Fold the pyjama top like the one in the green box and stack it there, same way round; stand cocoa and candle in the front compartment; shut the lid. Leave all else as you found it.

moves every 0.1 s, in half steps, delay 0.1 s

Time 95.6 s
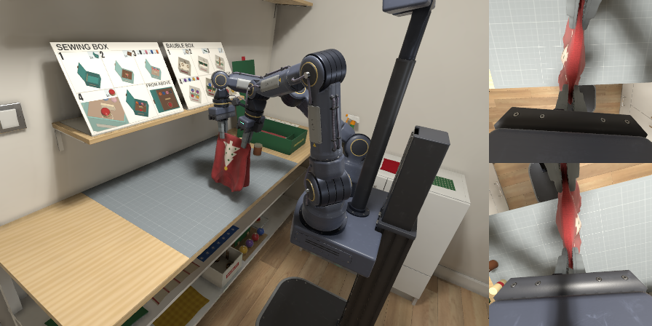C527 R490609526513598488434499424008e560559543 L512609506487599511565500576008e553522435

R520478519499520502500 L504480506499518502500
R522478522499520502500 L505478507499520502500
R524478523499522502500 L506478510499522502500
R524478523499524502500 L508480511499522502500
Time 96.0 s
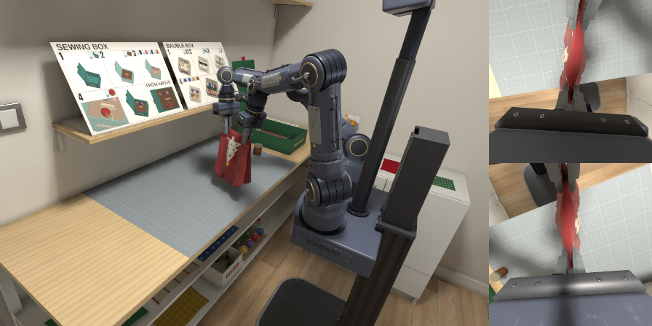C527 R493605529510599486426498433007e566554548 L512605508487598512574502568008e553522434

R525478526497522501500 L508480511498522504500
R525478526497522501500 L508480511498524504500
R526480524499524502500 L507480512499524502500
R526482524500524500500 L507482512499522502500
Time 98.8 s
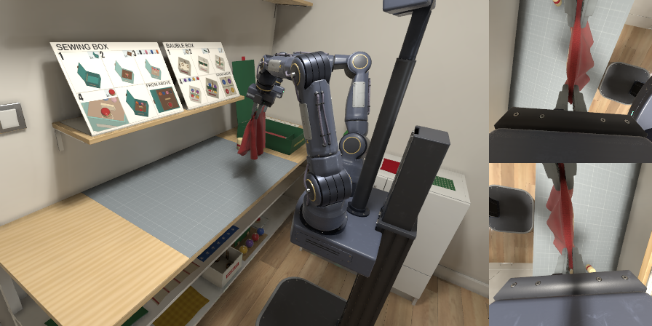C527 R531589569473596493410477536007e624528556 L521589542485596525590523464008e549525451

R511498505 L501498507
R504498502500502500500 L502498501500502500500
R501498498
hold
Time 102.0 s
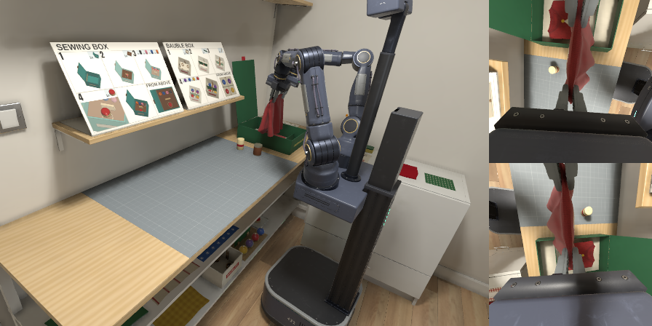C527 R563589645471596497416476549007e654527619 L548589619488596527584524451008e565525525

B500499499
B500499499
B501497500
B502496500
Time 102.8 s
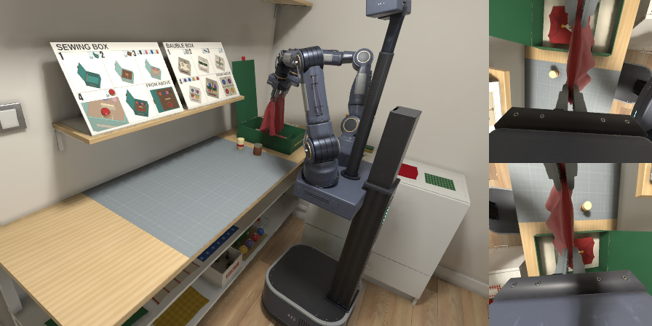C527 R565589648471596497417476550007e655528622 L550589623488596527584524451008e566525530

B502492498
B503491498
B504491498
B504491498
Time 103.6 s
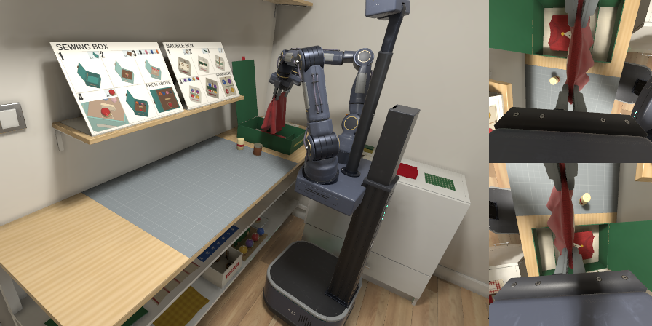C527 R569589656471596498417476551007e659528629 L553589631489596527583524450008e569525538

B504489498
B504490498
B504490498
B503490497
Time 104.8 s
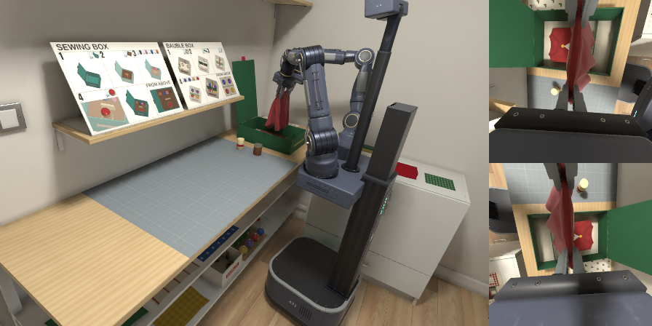C527 R575589670471596498418476553007e665528640 L559589645489596527582524448008e573525551

B501497499
B501498499
hold
hold
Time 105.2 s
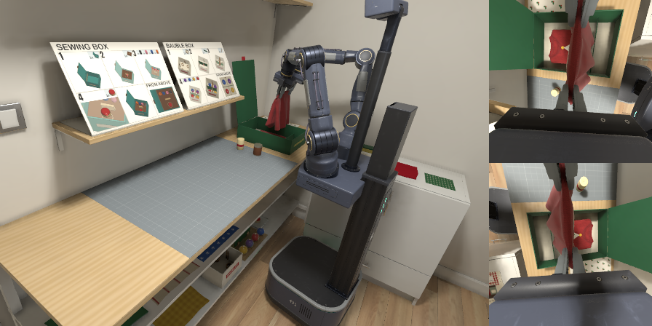C527 R576589671471596498418476553007e666528642 L560589646489596527582524448008e573525552

B500499500
B500498500
B501497499
B501497499
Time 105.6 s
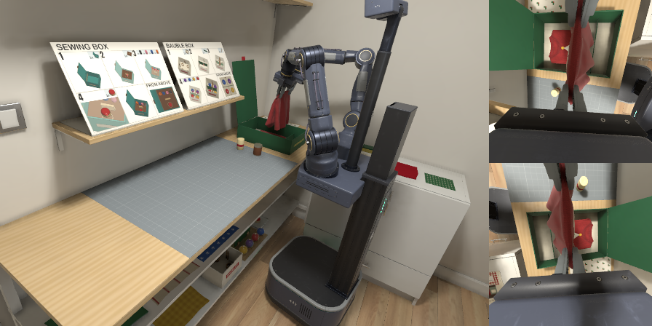C527 R576589671471596498418476553007e666528642 L560589647489596528582524448008e573525553

B502496499
B502496499
B502495499
B501495499
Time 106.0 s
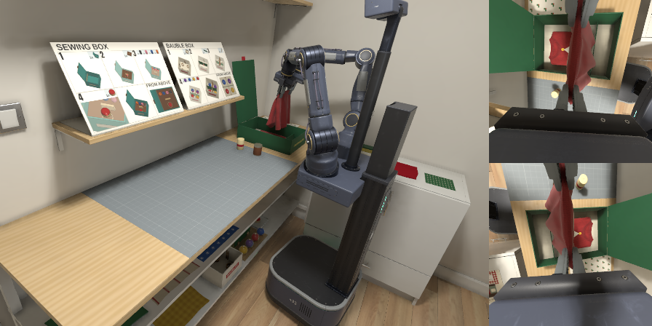C527 R577589673471596499419476553007e667528644 L561589649489596528582524447008e574525554

B501495499
B502496499
B502496499
B501496499
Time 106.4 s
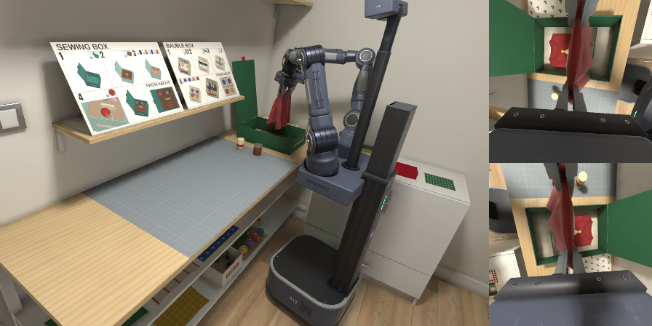C527 R579589675471596499419476553007e668528645 L563589651489596528581524447008e575525556

hold
B501498499
B497505502
B494511504
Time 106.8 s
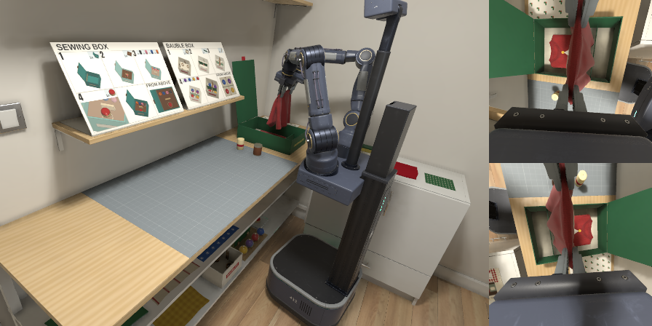C527 R579589676471596499419476553007e668528646 L563589652490596528581524447008e575525558

hold
hold
hold
hold
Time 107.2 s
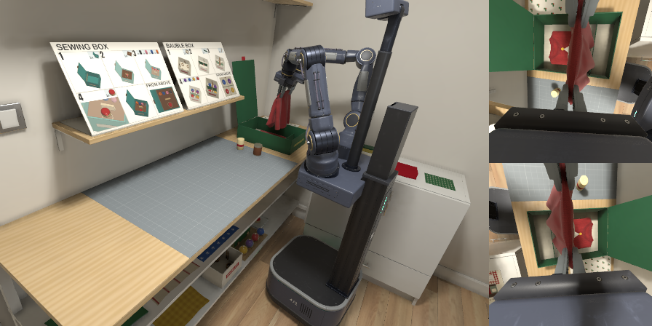C527 R577588671471596499418476553007e667528643 L561588647489595528582524448008e574525554

hold
hold
hold
hold
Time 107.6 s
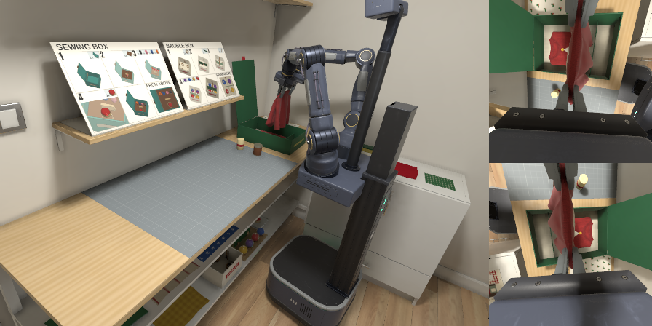C527 R578589673471596498419476553007e667528643 L562589648489596528582524447008e574525554

hold
hold
hold
hold
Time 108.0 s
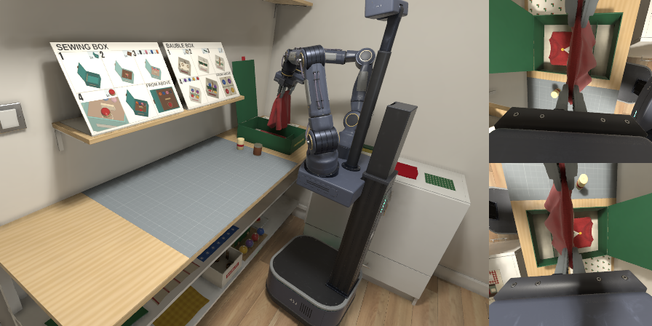C527 R578589673471596498419476553007e667528643 L562589648489596528582524447008e574525554

hold
hold
hold
hold
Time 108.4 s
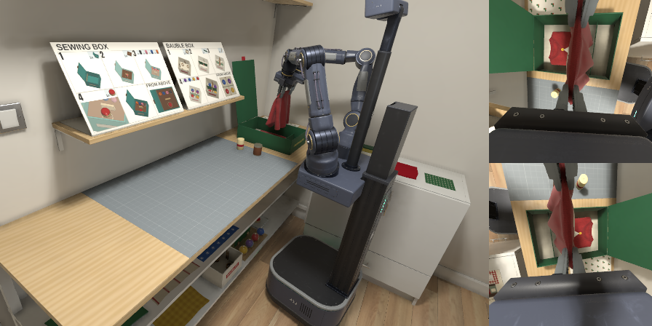C527 R578589673471596498419476553007e667528643 L562589648489596528582524447008e574525554

B499503501
B498505501
B498505501
B499503501
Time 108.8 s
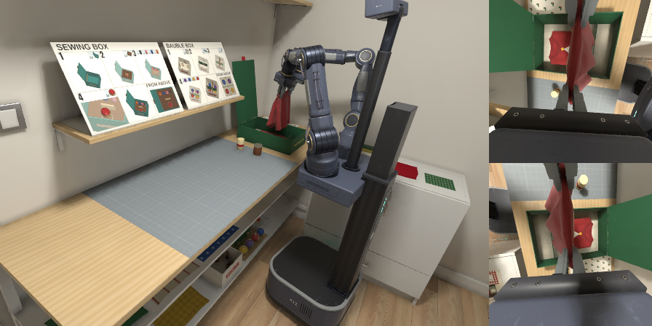C527 R577589672471596498419476553007e666528642 L561589648489596527582524448008e574525553

B501499500
hold
hold
hold
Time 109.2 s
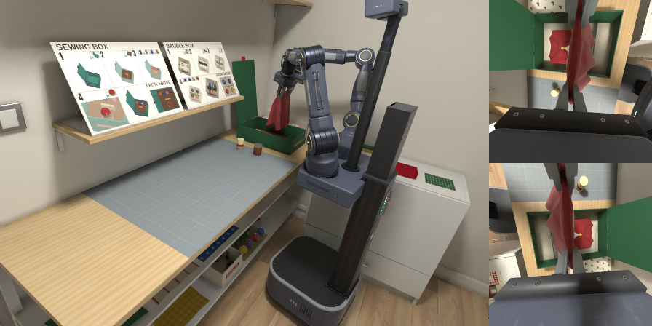C527 R577589672471596498418476553007e666528642 L561589647489596528582524448008e574525553

hold
hold
hold
hold
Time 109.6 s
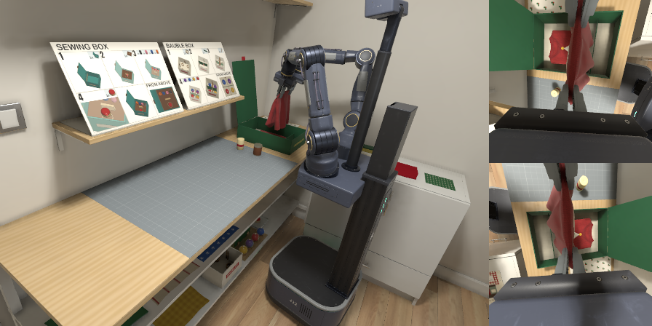C527 R577589671471596498418476553007e666528642 L561589647489596528582524448008e574525553

hold
hold
hold
hold
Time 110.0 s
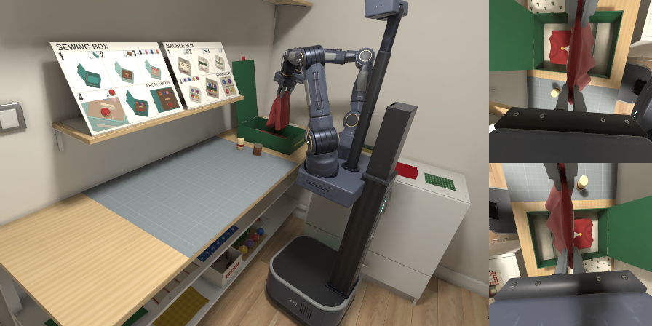C527 R577589672471596498418476553007e666528642 L561589647489596527582524448008e574525553

hold
hold
R502498505 L502500505
R502500514501500503500 L502500514501500503500
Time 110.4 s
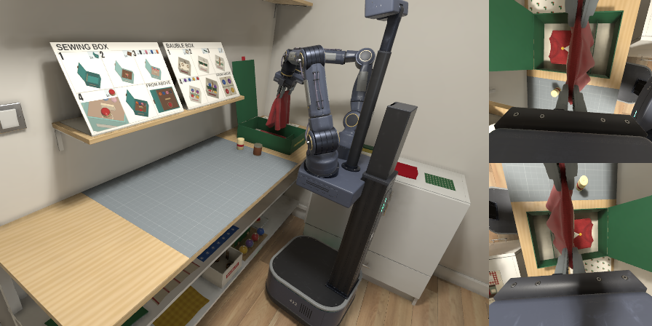C527 R577589672471596498418476553007e666528642 L561589647489596528582524448008e574525553

R502500523503500504500 L502500523503500504500
R502500528504500504500 L502500528504500504500
R500502531504500506500 L500502531504500506500
R500504536504502506500 L498502535504500506500
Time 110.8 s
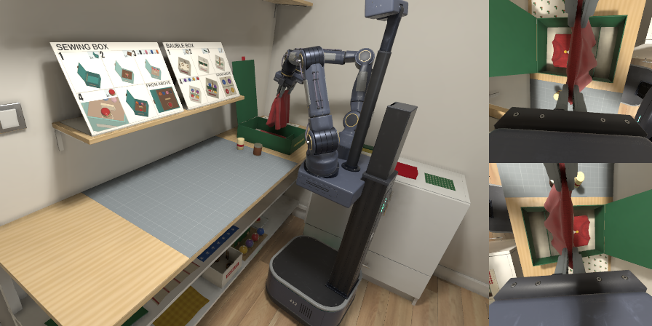C527 R577589677469595500419473552007e666528643 L561589653487595529581527448008e574526557

R499506538505502507500 L498504537505500507500
R497508538505500507500 L497506538505500507500
R493508537505500507500 L495508538505502507500
R489508535505500507500 L489510535505502507500
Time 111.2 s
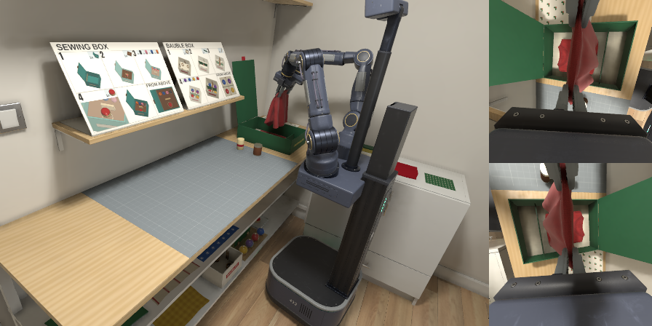C527 R576591685464593503421468551007e666529645 L560591661482593532580533449008e576529563

R486510529505500509500 L486510529505500507500
R484510523505500509500 L484510523505500507500
R481512520505502507500 L480512517505500507500
R477514515505500507500 L475514514505500507500
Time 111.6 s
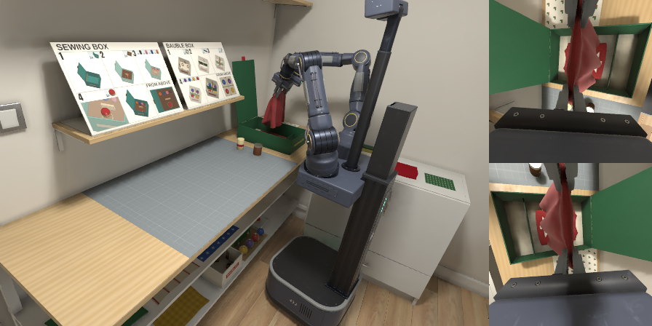C527 R573593692459591506423462550007e664531648 L557593668478591535577538450008e576531569

R473518514504500506500 L473520514504500504500
R475522514504500506500 L475524514504500504500
R473526514504500504500 L475526514504500506500
R473526514506500505500 L473526514504500506500
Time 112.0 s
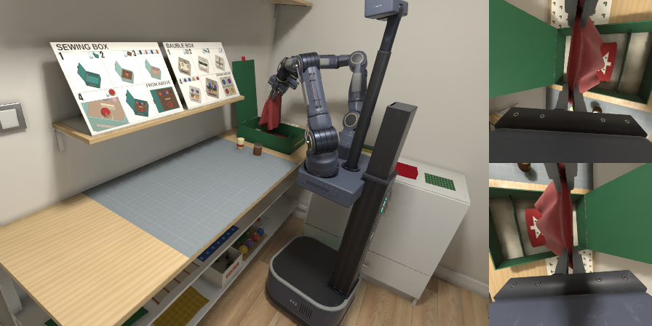C527 R568598696455589508424457549007e661533651 L552598671474589537576543451008e575533572

R473524514505500507500 L473526514505500507500
R473524514504500506500 L471522514
R472520515504502506500 L472518515504500504500
R471516517 L472516515504500504500
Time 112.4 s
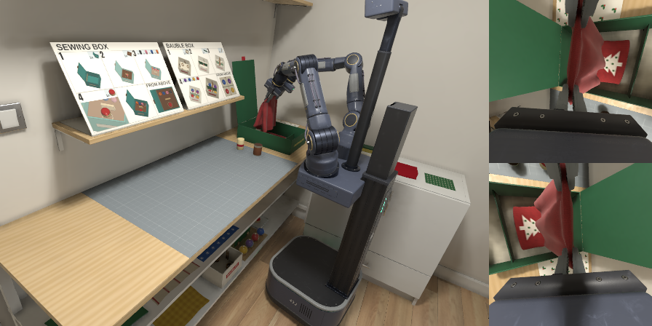C527 R562604699452587511426453548007e658535655 L546604675471587540574547452008e574536575

R471512517503500504500 L471514514
R470512516503500504500 L470514516503500504500
R470510516503500504500 L469510518503500504500
R469510518503500504500 L469510518
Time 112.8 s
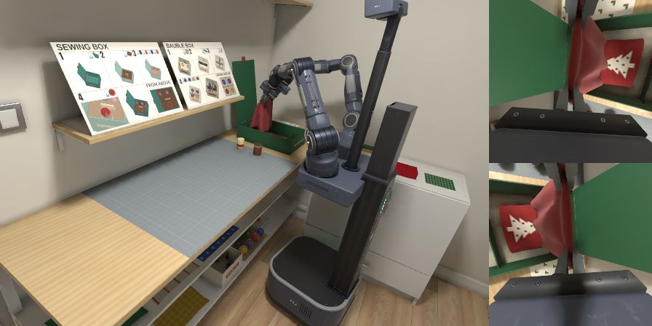C527 R555607704450586512427451547007e653539659 L540607679468585541573550453008e572539578

R469508518 L470508516501500503500
R467508517503500504500 L470510516503500504500
R470506516 L470506516
R472504515 L472504515
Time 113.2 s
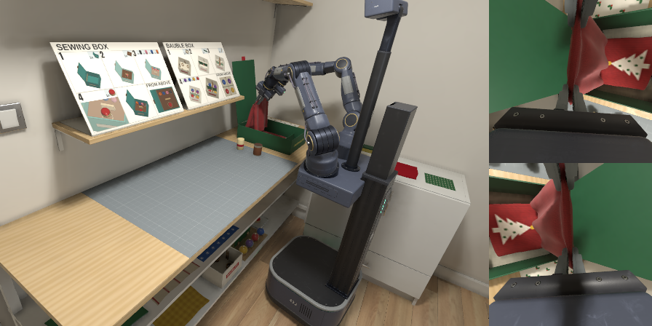C527 R549609708448584513428449547007e647543662 L533609683467584542572551454008e569544583

R476502513501500503500 L476502513501500503500
R479502512 L477502511
R482500509 L482500509504500502500
R486498506504500502500 L486500506
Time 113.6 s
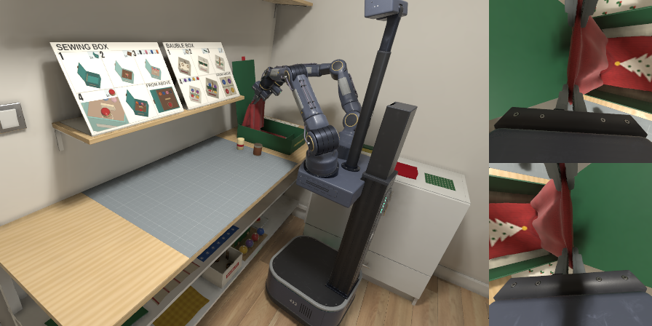C527 R544610711447584513429448546007e642547665 L528610687466584542572552454008e567548586

R492498503 L490498502
hold
hold
hold
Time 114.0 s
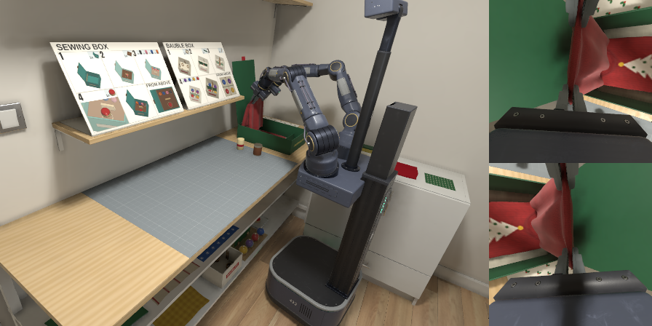C527 R542610712447583514429447546007e641548665 L526610688466583543571553454008e566550587

hold
hold
L502498496
hold
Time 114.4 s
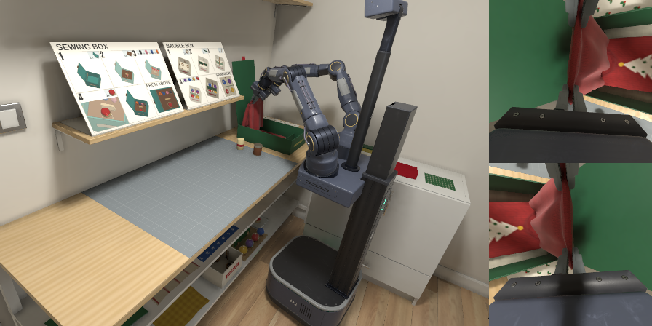C527 R542610712447583514429447546007e641548665 L526610688466583543571553454008e566550587

hold
hold
hold
hold
hold
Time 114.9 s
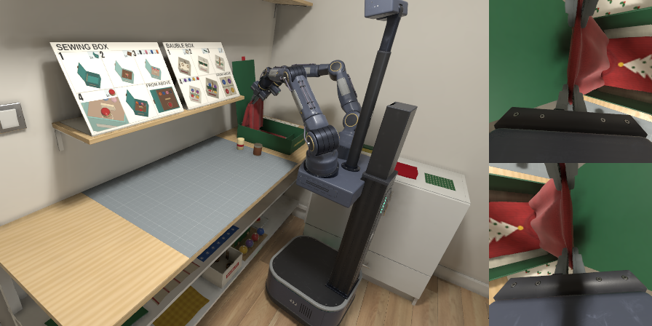C527 R542610712447583514429447546007e641548665 L526610688466583543571553454008e566550587

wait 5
R496498500 L496498500499500502500
R489498504 L489500504
R486500506 L486502506
R486500506 L486502506
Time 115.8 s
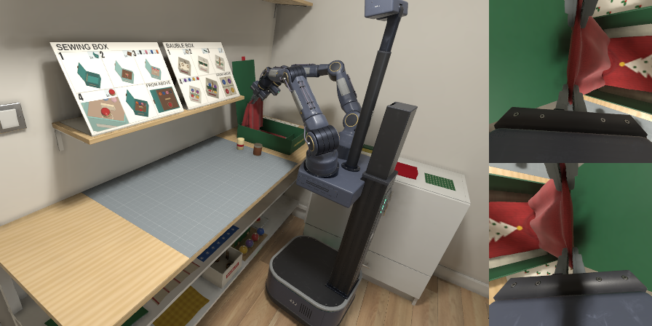C527 R542610713447583514429447546007e640549666 L526610688465583543571553454008e566551588

R488502507500502500500 L489502508
R488504505 L490504506
R491506505 L492506503
R495508502499500502500 L496508500500502500500
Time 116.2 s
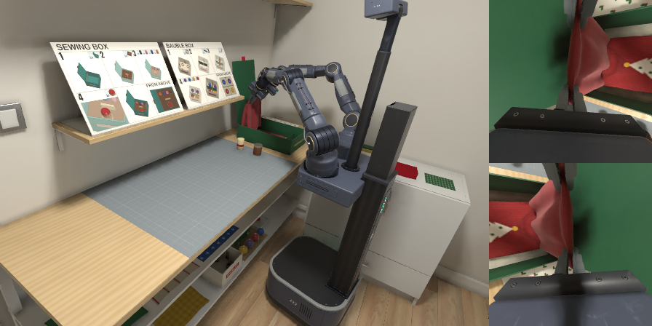C527 R538611715447584514429447546007e636551667 L522612691465583543571553454008e565554590

R499516497 L499516497
R502522496 L502522496
R504518496 L503520495
R507512495 L505512494
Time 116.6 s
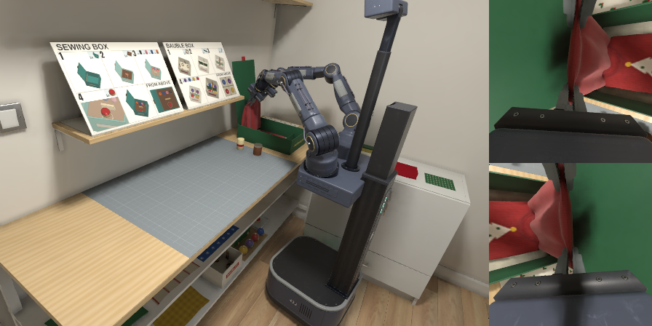C527 R537614715447583514429447547007e636553668 L522614691466584543571553453008e564555591

R512506490 L512506490
R516502486 L518502486
R522500482 L522500482
R526498479 L525498481
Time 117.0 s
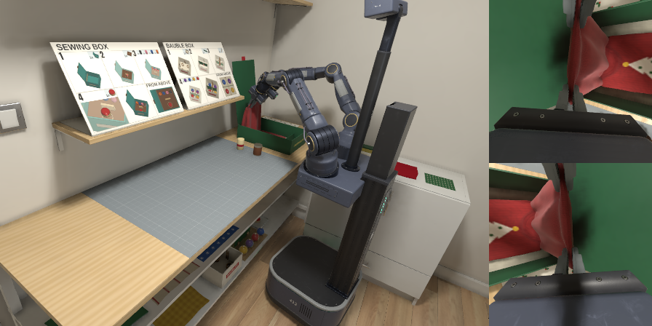C527 R540617714446583514429447547007e638552667 L524617690466584543571553453008e565554590

R529498478 L529498478
R531498477 L532500476
R531500477 L530500475
R529500478 L529500478
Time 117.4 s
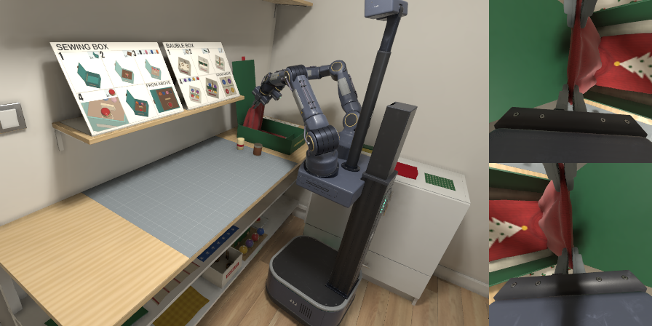C527 R546617710446583514429447547007e644547666 L530618686466583543571553453008e568548586

R527500478 L526502479
R526502479 L525502481
R525504481 L525504481
R524506483 L525506481
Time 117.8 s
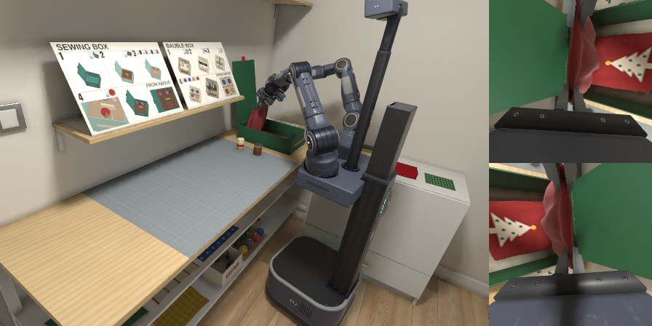C527 R551618707446583514429447547007e649544663 L535618682465583543571553453008e571544584

R522506482 L525506481
R522508482 L522508482
R522510482 L522510482
R524512483 L522510482
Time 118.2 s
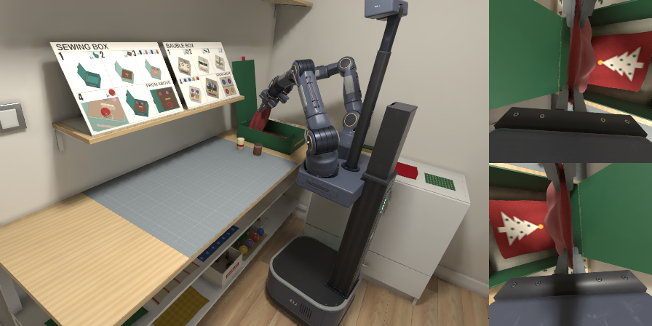C527 R556620703446583514429447547007e653541662 L541620679466583543571553453008e574541582

R522510482 L522512482
R522512482 L524514483
R521512484 L521514484
R521514484 L521512484
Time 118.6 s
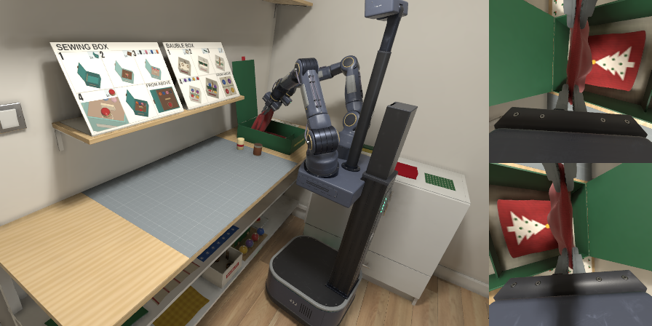C527 R560622701446583514429447547007e656540660 L545622676466583543571553453008e577539581

R520512483499500497500 L520512483
R521514484 L520516483498500499500
R519516485 L520516486
R520518487 L520516486
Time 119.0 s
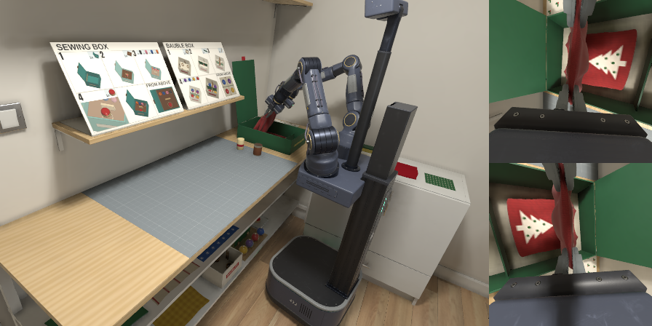C527 R565626698447584513429448547007e658539659 L549626673465584543571553453008e580538580

R520518486 L519518485
R519518485 L519520485
R517518484 L519520485
R518520486 L518520486499500497500
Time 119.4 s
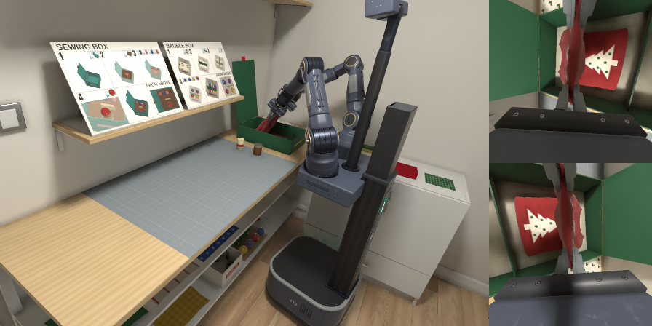C527 R569630695447584513429448547007e660538659 L554630670466584542571553453008e583538581

R518522486498500499500 L518520486
R517520488 L516520486
R516520486 L516522486
R515522487501500498500 L513522487
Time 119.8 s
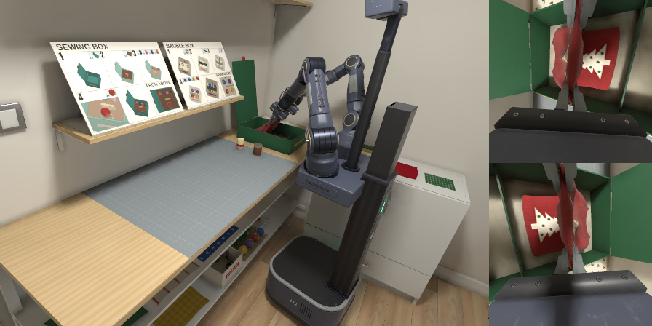C527 R573635693448584512428449547007e661539659 L557635668467585542571551453008e585538581

R515524487 L514522489
R512522488 L512522488
R512524488 L512524488498500499500
R512524490 L514526489
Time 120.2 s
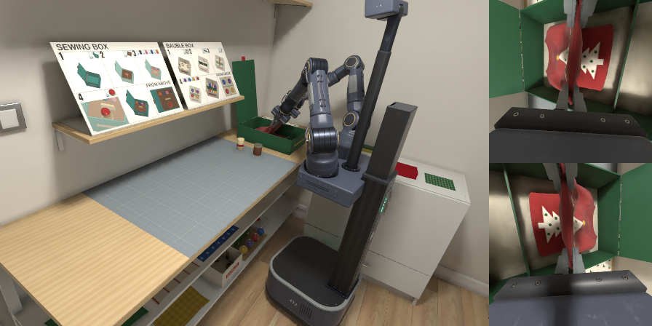C527 R576640691449585513428449547007e661539660 L560640666467585542572551453008e588539583

R512526490498500499500 L513526491501500498500
R512524490 L512524490501500498500
R512522490 L510524489
R510522489 L509522491
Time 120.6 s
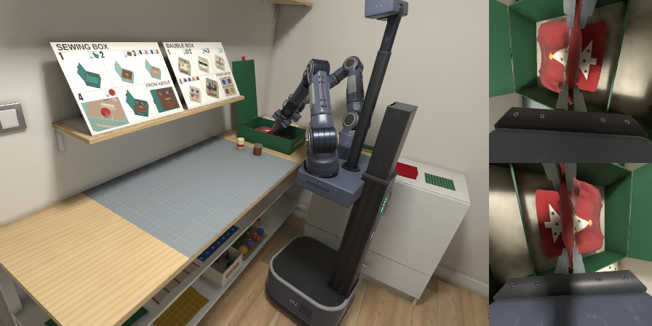C527 R578646689449585512428450548007e660541662 L563646665468585541572550453008e591541585

R509522491 L509520491
R508520493 L508520493
R507518495 L506520492
R505516494501500498500 L508518493
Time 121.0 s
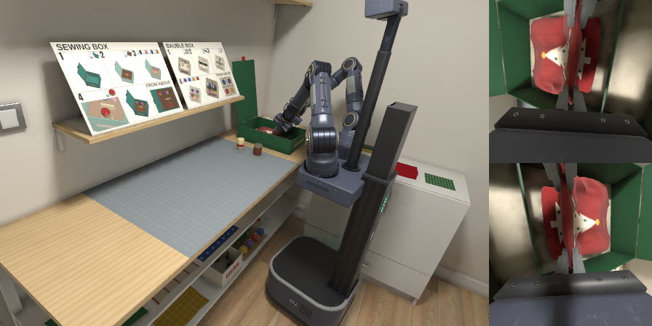C527 R580651688449585512428450548007e659542663 L564651663468585541572550452008e594542587

R505516494 L506518492
R505516494 L505514494
R505514494 L504512496
R504510496 L504512496
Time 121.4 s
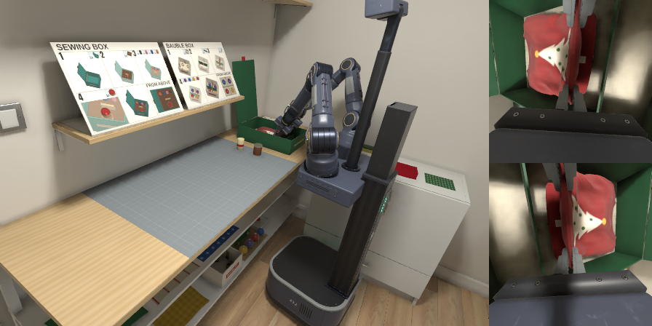C527 R581655687450586512427450548007e658543664 L566655662468585541572550452008e597544589

R503510495 L503512495
R503508495 L502508496
R502504496 L502504496
hold
